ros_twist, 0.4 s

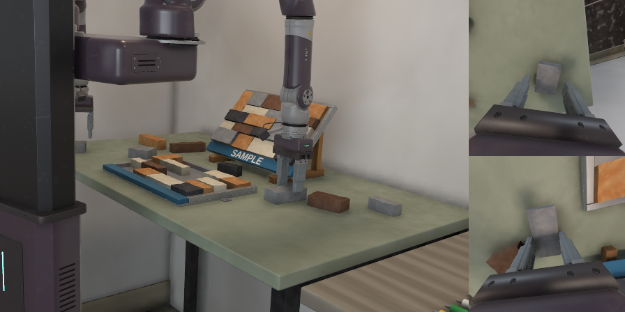R 413 -280 38, -1 0 -100, 32 95 0, 48. L 390 489 57, 0 0 -100, -72 70 0, 65. Base. Camera -817 -956 413, 80 55 -22, 58 -82 5

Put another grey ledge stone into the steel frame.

right_twist: {linear: {x: -0.008, y: 0.038, z: 0.078}, angular: {x: 0.00, y: 0.00, z: 0.09}}
right_gripper: {position: 0.035}
left_twist: {linear: {x: 0.000, y: -0.001, z: 0.000}, angular: {x: 0.00, y: 0.00, z: 0.00}}
left_gripper: {position: 0.065}
cmd_vel: {linear: {x: 0.000, y: 0.000}, angular: {z: 0.000}}
